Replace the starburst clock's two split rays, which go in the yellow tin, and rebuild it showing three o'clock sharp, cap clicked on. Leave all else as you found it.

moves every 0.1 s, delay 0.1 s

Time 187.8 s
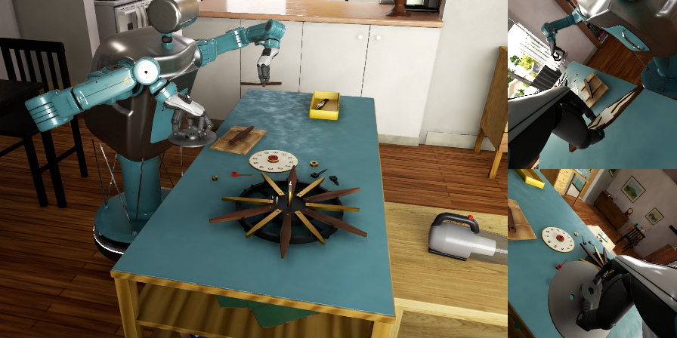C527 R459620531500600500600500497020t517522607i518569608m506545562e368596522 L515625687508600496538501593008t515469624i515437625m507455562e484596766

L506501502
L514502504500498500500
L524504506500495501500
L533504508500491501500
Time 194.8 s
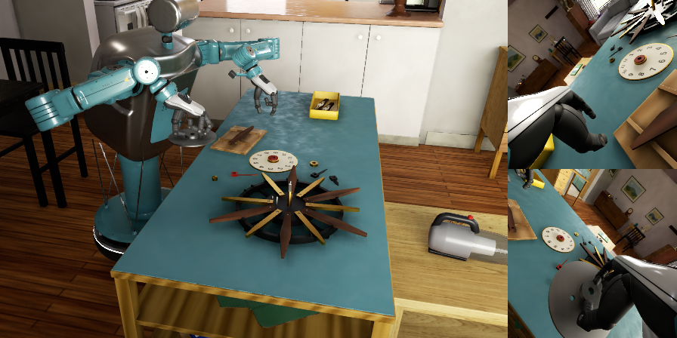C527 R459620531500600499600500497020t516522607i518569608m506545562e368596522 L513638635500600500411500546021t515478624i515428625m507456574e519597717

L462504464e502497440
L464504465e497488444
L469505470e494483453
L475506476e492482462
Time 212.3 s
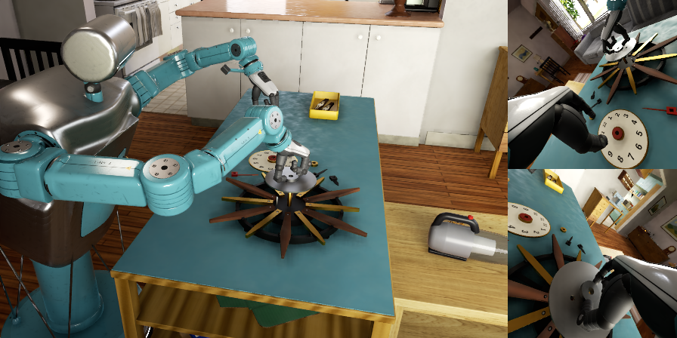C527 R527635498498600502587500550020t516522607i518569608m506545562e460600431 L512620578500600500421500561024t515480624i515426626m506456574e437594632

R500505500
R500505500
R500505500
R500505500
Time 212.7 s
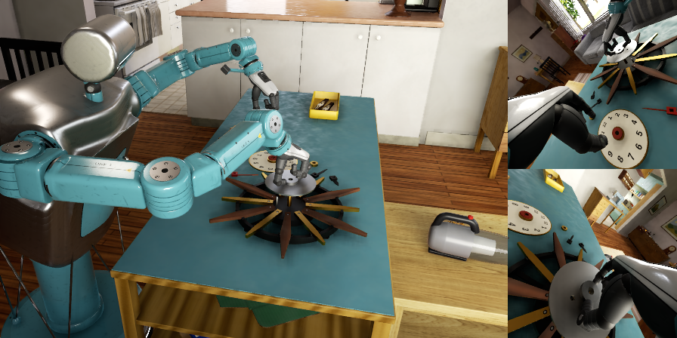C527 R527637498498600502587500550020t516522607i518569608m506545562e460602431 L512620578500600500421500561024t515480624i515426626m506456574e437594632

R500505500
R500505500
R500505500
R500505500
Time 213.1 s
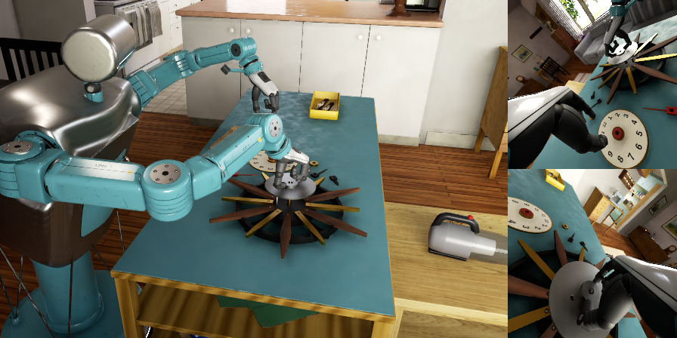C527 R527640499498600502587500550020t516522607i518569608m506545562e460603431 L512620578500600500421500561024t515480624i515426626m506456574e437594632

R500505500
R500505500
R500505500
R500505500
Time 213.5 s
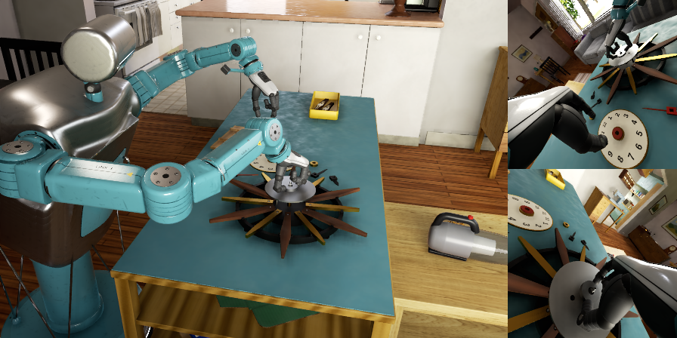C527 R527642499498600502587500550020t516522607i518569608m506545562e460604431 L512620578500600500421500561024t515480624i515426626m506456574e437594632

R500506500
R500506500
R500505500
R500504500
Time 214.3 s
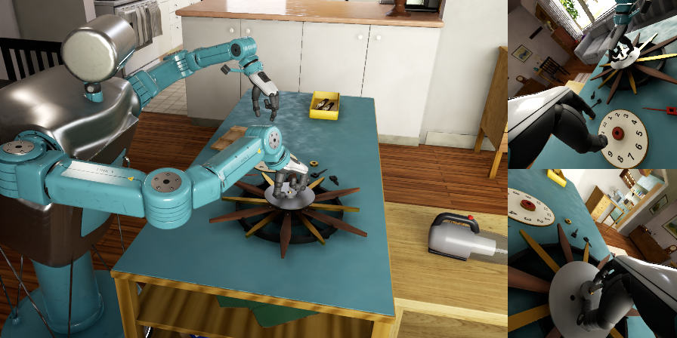C527 R527647499498600502587500550020t516522607i518569608m506545562e460607431 L512620578500600500421500561024t515480624i515426626m506456574e437594632

R500506500
R500505500
R500505500
R500505500
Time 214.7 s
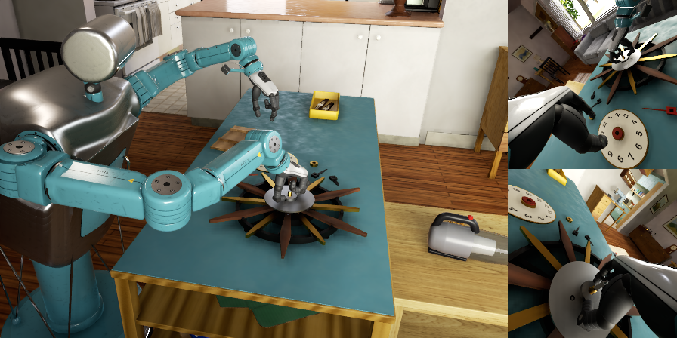C527 R527650499498600502587500550020t516522607i518569608m506545562e459609431 L512620578500600500421500561024t515480624i515426626m506456574e437594632

R500505500
R500505500e500499499
R500505500t502511496
R500505499
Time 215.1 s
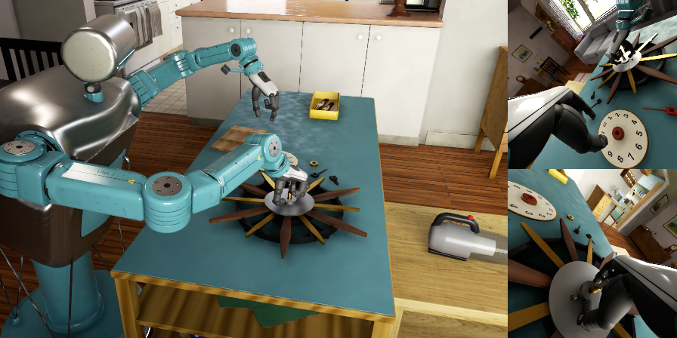C527 R527652499498600502587500550020t516522607i518569608m506545562e459609431 L512620578500600500421500561024t515480624i515426626m506456574e437594632

R500504500
R500504500
R500500500
hold
hold
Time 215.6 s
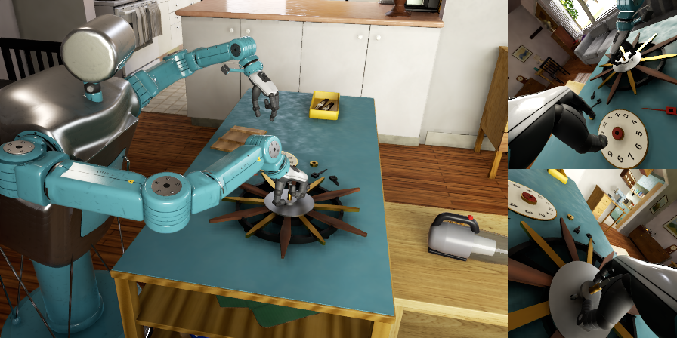C527 R527653499498600502587500550020t517522607i518569608m506545562e459610430 L512620578500600500421500561024t515480624i515426626m506456574e437594632

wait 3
Rt501507498i501492497
R500499500t500501500i500499500
Rt500499500i500501500
R500498500t500498500i500502500
Rt500497500i500502500
Rt500497500i500502500
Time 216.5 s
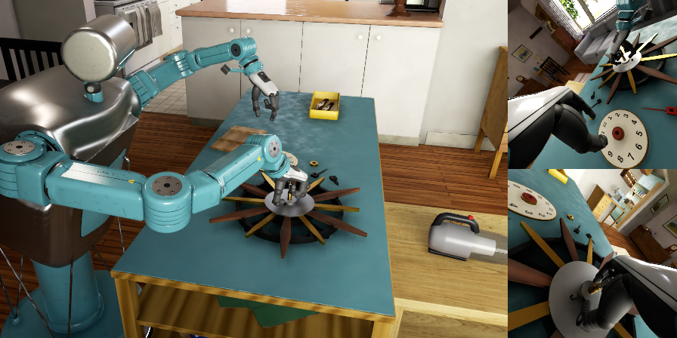C527 R527652499498600502587500550023t517520607i517571608m506545562e459609430 L512620578500600500421500561024t515480624i515426626m506456574e437594632

Rt499495500i499506500m500499504
Rt499498499i499505499m500499506
hold
Rm500500506 Lt500501500i500498500
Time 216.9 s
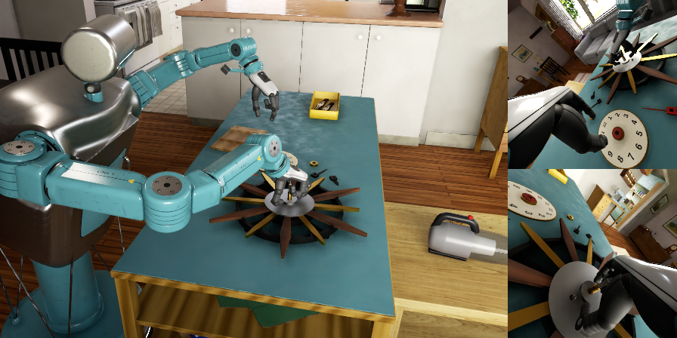C527 R527652499498600502587500550029t516516607i517576608m506544567e459609430 L512620578500600500421500561024t515480624i515426626m506456574e437594632

Rm500500506 Lt500507501i499491501
Lt500519502i499479501
Rm500500503 Lt500527500i500473499
Lt501525498i501477497
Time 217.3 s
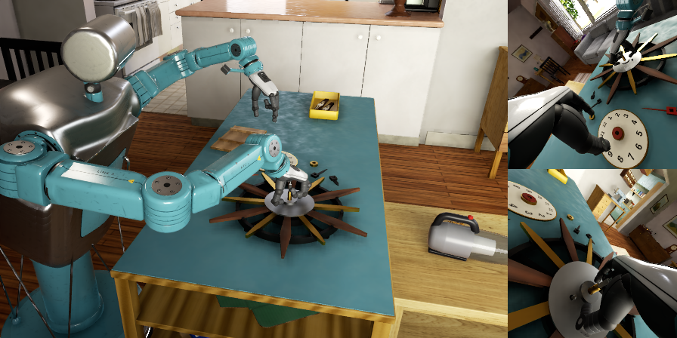C527 R527652499498600502587500550028t516517607i517577607m506544573e459609430 L512620578500600500421500561043t515492626i514412627m506456574e437594632

hold
Lt500507498
hold
hold
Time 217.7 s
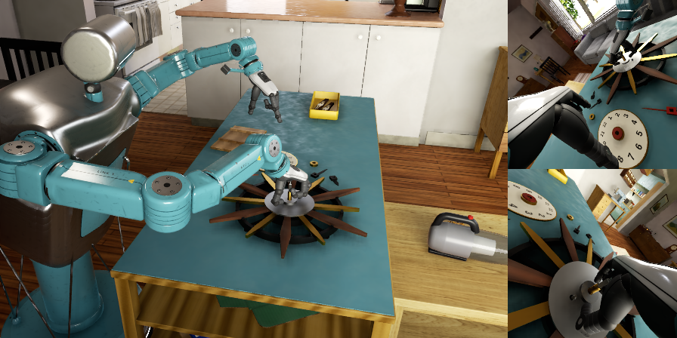C527 R527652499498600502587500550028t516517607i517577607m506544574e459609430 L512620578500600500421500561071t515512623i515396624m506456574e437594632

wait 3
R500493500 L502507500500501500500t500491501i500505501
R500486500 L505515499500503500500t500486501i500511501
R500479500 L511524498500510500500t500485499i500513501
R500475501 L516532496500517500500t500488494
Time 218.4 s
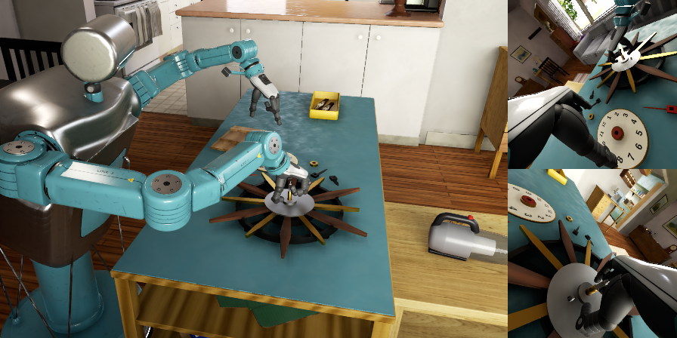C527 R527649498498600502587500549028t516517607i517577607m506544574e460608430 L513622578500600500422500562061t515505624i515401626m506456574e437594632

R500473501 L517541496500519500500t500488487i500508491
R500473499 L514546497500518500500t501489484i500510485
R497474496 L508543499500513500500t500495491i501511483
R494475492500501500500 L504535500500507499500t500495493i500503492
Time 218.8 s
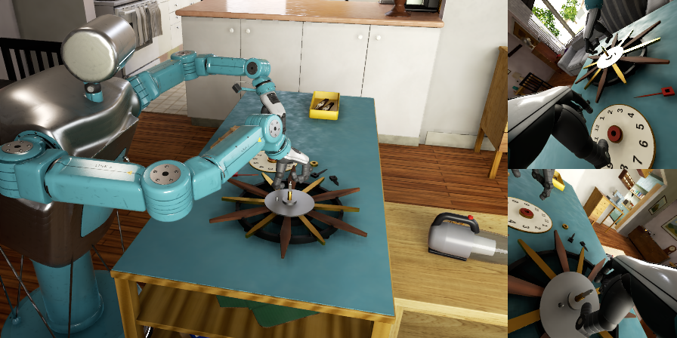C527 R527638499498600502587500549028t516517607i517577607m506544574e460602431 L519639576499600500440500580036t516488613i516417619m506456574e444594629

R486478481500503500500e495488477 L501526500500503499500i500503495
R477482470500505500500e491490463 L500517500t500498499i500500501m500500499
R471487462500506500500 L500508499t500500499i500501498m500501500
R469491459499506500500 L500503500t500497499i500501500
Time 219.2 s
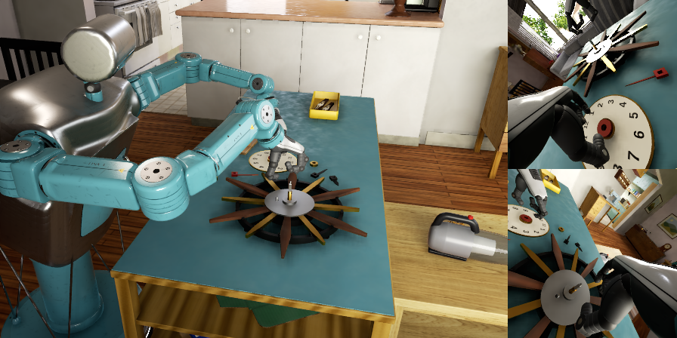C527 R521629491499600502589500546028t516517607i517577607m506544574e458598422 L520651576500600500446500584029t516483607i516422609m506456574e445595628

R468493458499506501500 Lt500494498i500505498m500500498
R467494457499506501500 Lt500499500i500500499m500499500
R467495457500506501500 L500500500t500502500i500500499
R467496457500506501500e471498460 Lm500500501
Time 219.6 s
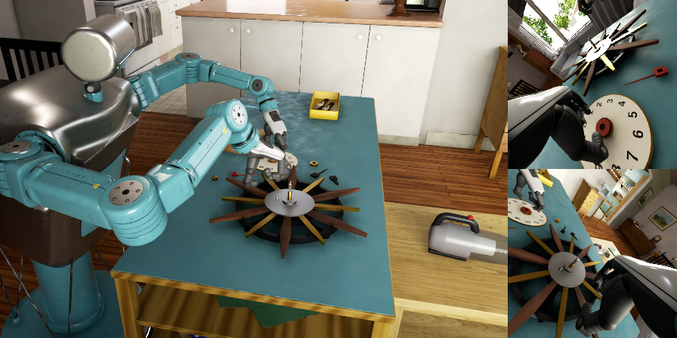C527 R508625474500600501593500538028t516517607i517577607m506544574e450598403 L520651576500600500445500584024t516480606i516425608m506456573e445596628

R468496457499505500500e468497462
R468496457499505500500e465498464
R467497457499505501500e462498467
R467497457500504501500
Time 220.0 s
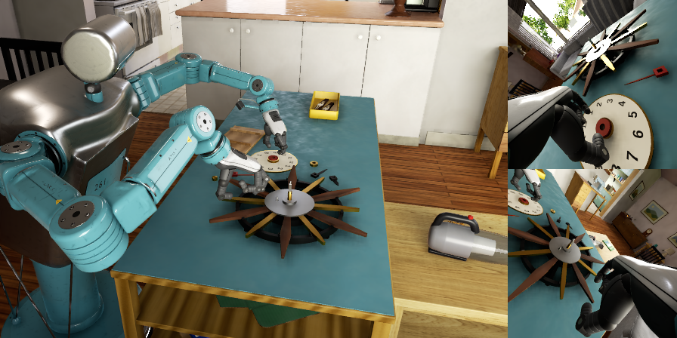C527 R494624456501600501595499530028t516517607i517577607m506544574e436597387 L520651576500600500445500584028t516483606i516423607m506456574e445596628

R468496457500504501500
R468496458499504501500
R469496460499503501500
R471496462500502500500
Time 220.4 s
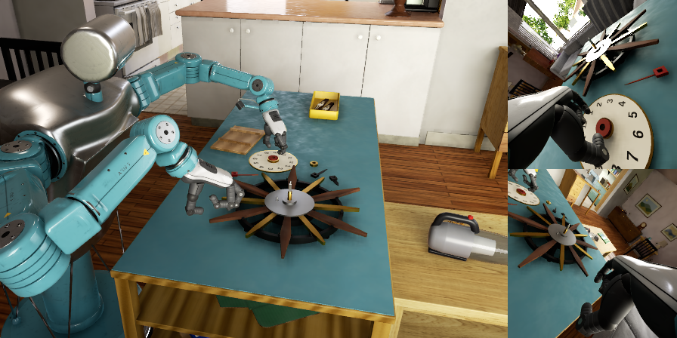C527 R480622438500600501597500524028t516517607i517577607m506544574e416597374 L520651576500600500445500584028t516483606i516423607m506456574e445595628

R476496467500502500500
R480496473
R486497481
R490498487
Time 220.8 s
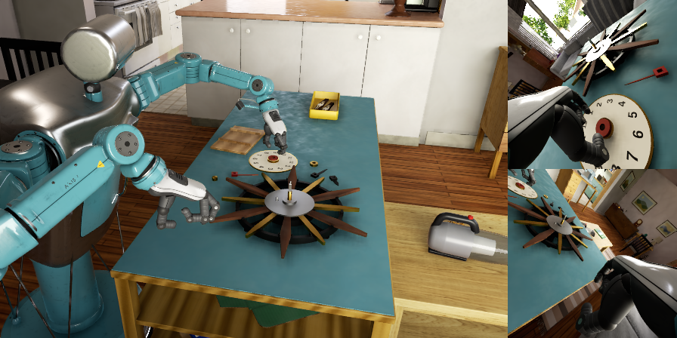C527 R469620424501600500598499521028t516517607i517577607m506544574e397597369 L520651576500600500445500584028t516483606i516423607m506456574e445595628

R495499493
hold
hold
hold
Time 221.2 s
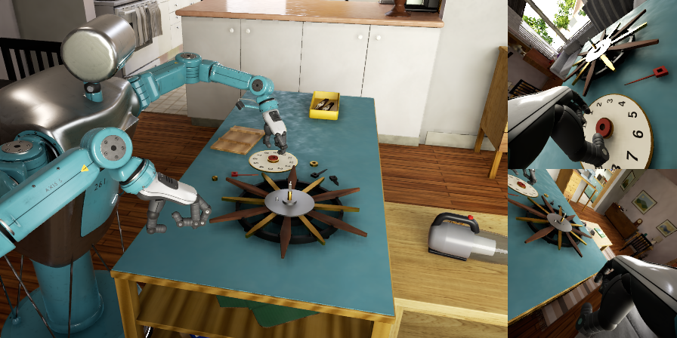C527 R466620420500600500598500522028t516517607i517577607m506544574e392597368 L520651576500600500445500584028t516483606i516423607m506456574e445595628

L500503500
L500506499
L499510500
L499512500
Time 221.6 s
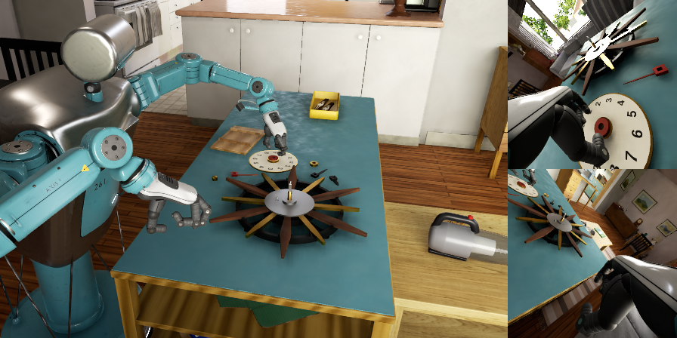C527 R466620420500600500598500522028t516517607i517577607m506544574e392597368 L520653576500600500445500584028t516483606i516423607m506456574e446596628

L500514500
L500515500
L500513500
L499509500t500497500i500503500
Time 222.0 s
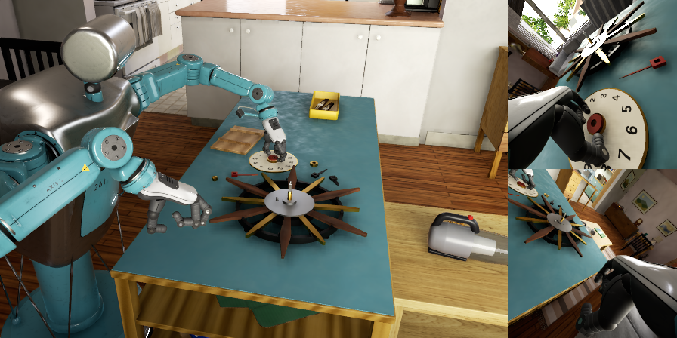C527 R466620420500600500598500522028t516517607i517577607m506544574e392597368 L520659576500600500445500584028t516483606i516423607m506456574e446597628

L500506499t501495500i501505500
L500505500
Li501504501
Lt500502500i500504501
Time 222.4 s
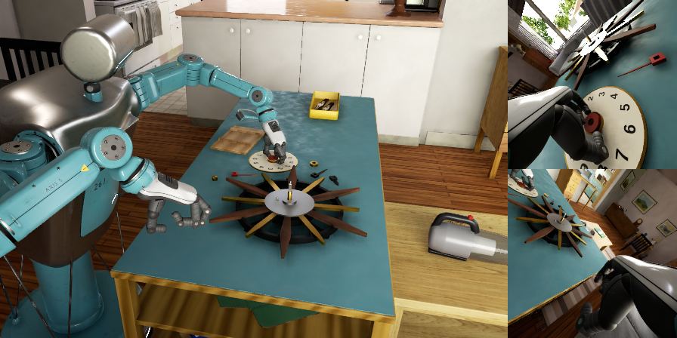C527 R466620420500600500598500522028t516517607i517577607m506544574e392597368 L520660576501600500445501584023t516480606i517428607m506456574e446597628

Li500504501
Lt500499500i500502500
Lt501493499i501505499m500500497
Lt501487497i502509496
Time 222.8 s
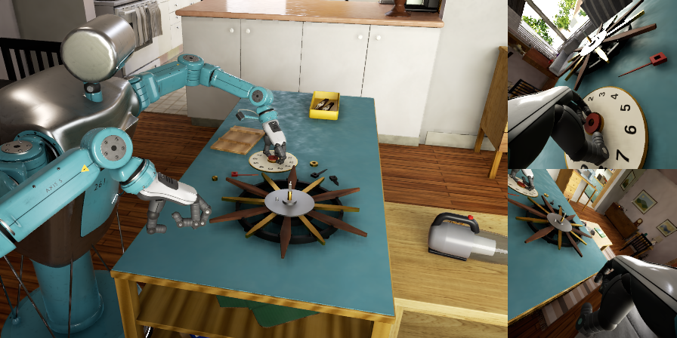C527 R466620420500600500598500522028t516517607i517577607m506544574e392597368 L521660576501600500445501584022t516480606i517430607m506456574e447597628

Lt501488497i502510496m500500497
L499502500t501487497i502512496m500500497
L499498500m500500497
L499495500500501501500m500500497
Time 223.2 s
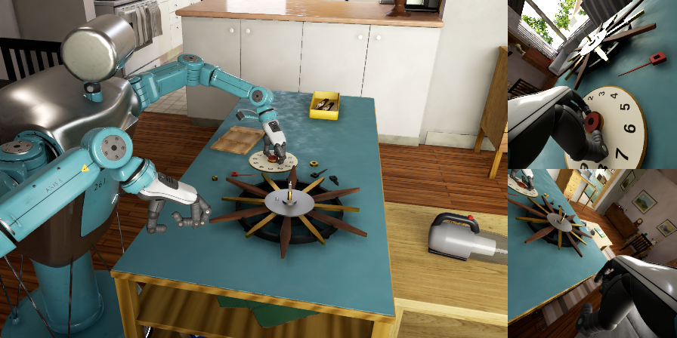C527 R466620420500600500598500522028t516517607i517577607m506544574e392597368 L520660576500600500445500584020t517478606i517430607m506456570e447597628

L499491500t501489497i501511497m500500497
L500486499t501490497i501509497m500500497e499493501
L500482498t501492497i501508497m500500497
L502475492t500493497i501507497m500500497
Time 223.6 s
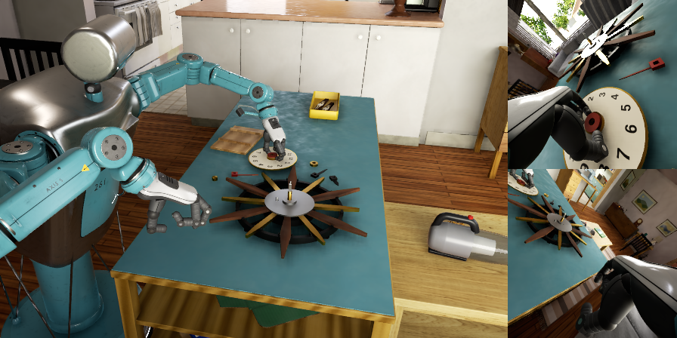C527 R466620420500600500598500522028t516517607i517577607m506544574e392597368 L520656576500600500446500584020t517478607i517430608m506456566e446596628

L502469484500499500500t500492497i501508497
L503465474t500491496i502509496m500499498
L504466464t500489496i502511496
L505470456t500488496i502512495
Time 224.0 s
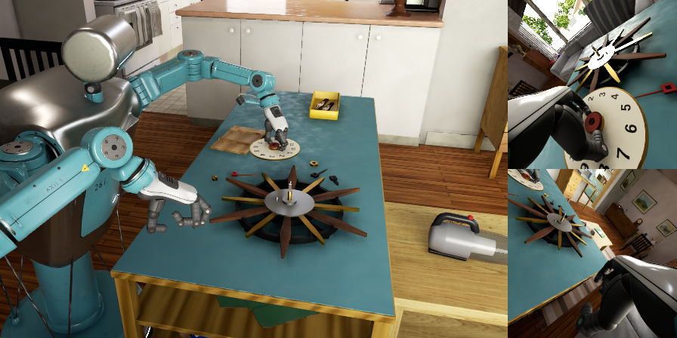C527 R466620420500600500598500522028t516517607i517577607m506544574e392597368 L521643568500600500445500584020t517478607i517430608m506456563e448593627

L505474452500499500500
L505478450e525479478
L505482449t501487495e526479474
L505485448e526479471
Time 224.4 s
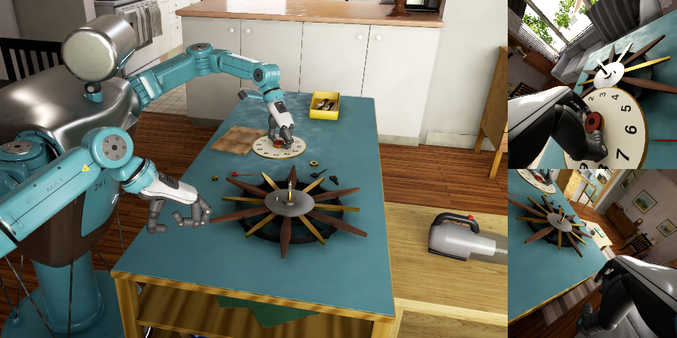C527 R466620420500600500598500522028t516517607i517577607m506544574e392597368 L523633547499600500445499583020t516478607i517430608m506455563e458585619

L506488447500499500500
L506490447
L506492446499499499500
L506496447499499499500e522489461
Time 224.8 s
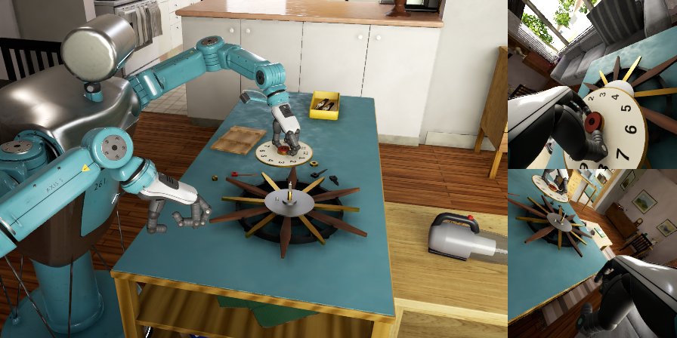C527 R466620420500600500598500522028t516517607i517577607m506544574e392597368 L525628525499600501444499583020t516478607i517430608m506455563e469577605

L505499449e519489460
L504503455500499500500e515493464
L503507464e512498470
L503510476e508500479
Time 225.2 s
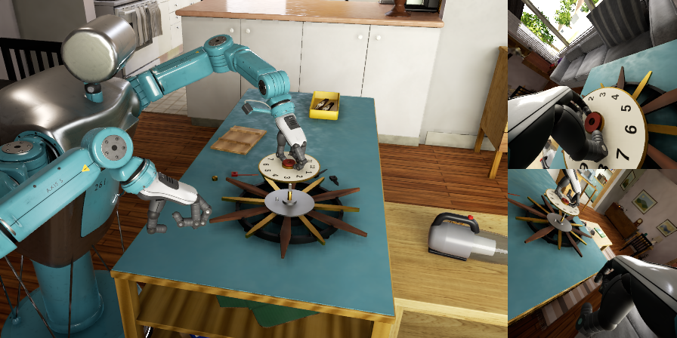C527 R466620420500600500598500522028t516517607i517577607m506544574e392597368 L527629504499600500443499582020t516478607i517430608m506455563e477574588

L502512488e504502490
L500509496e502504498
L499504500
hold
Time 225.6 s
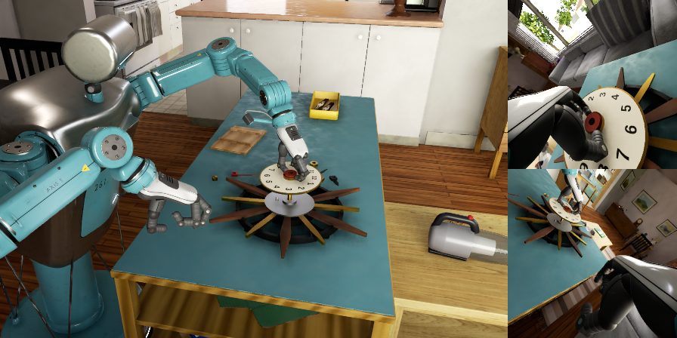C527 R466620420500600500598500522028t516517607i517577607m506544574e392597368 L527633499499600500442499582020t516478607i517430608m506455563e480574582

hold
L500499500
hold
L501501500498499502500
L502502500497499504500
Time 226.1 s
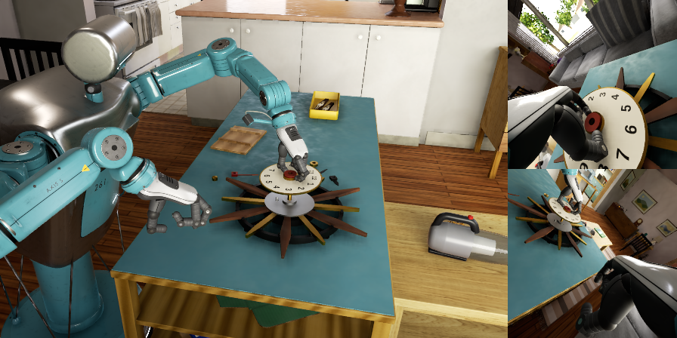C527 R466620420500600500598500522028t516517607i517577607m506544574e392597368 L527634499499600500442500582020t516478607i517430608m506455563e480575582

L502504500498499503500
L501505500
L500505500
L500505500
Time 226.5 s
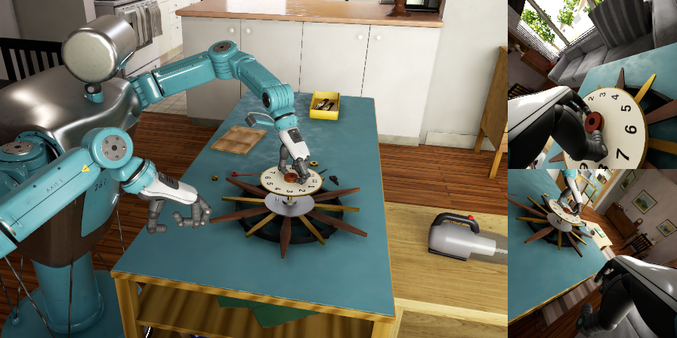C527 R466620420500600500598500522028t516517607i517577607m506544574e392597368 L528636499496600497441500581020t516478607i517430608m506455563e480577583

L500505500
L500505500
L499505500
L500504500
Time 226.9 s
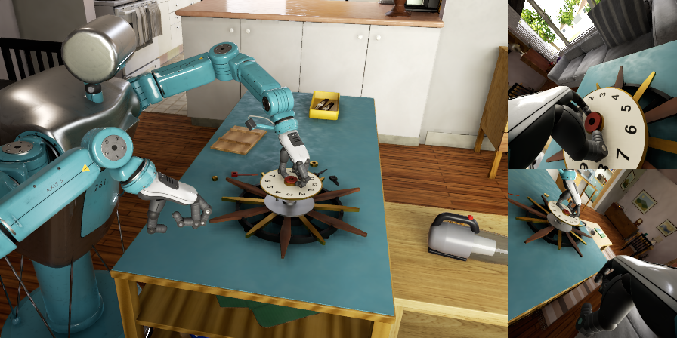C527 R466620420500600500598500522028t516517607i517577607m506544574e392597368 L528638499496600497441500581020t516478607i517430608m506455563e481578582

L500504500
L500505500
L500505500
L500505500
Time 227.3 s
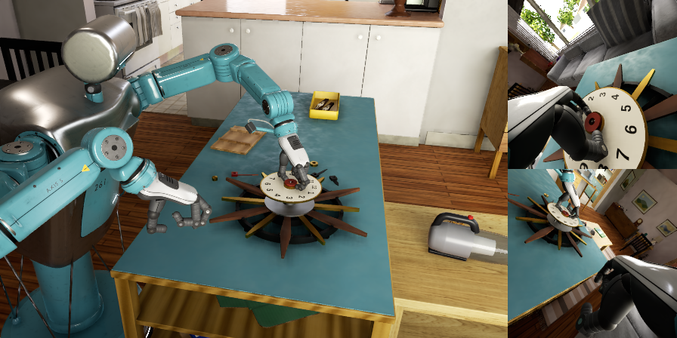C527 R466620420500600500598500522028t516517607i517577607m506544574e392597368 L528640499496600498441500581020t516478607i517430608m506455563e481579582

L500505500
L499505500
L499505500
L500505500
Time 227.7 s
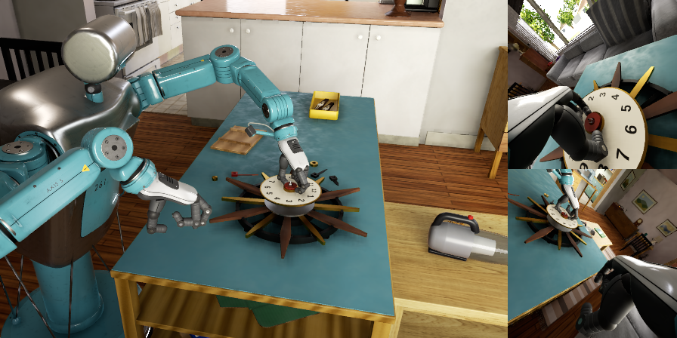C527 R466620420500600500598500522028t516517607i517577607m506544574e392597368 L528643499496600497441500581020t516478607i517430608m506455563e482580582

L500504500
L500504500
L500505500e500500499
L500505500e500500499
